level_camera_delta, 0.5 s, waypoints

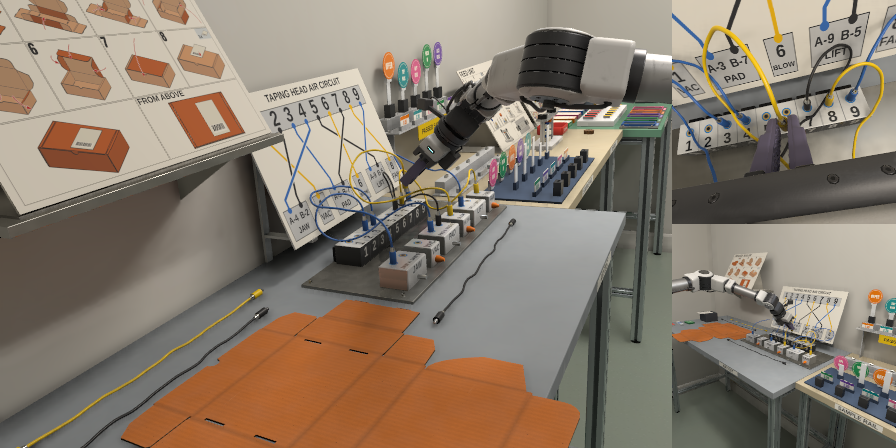R 124 328 1297, -61 70 36, 50 -1 87, 10. Base. Camera 458, -3 30 95, 100 9 0

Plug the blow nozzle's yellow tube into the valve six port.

R463536520501500501490 B500500500
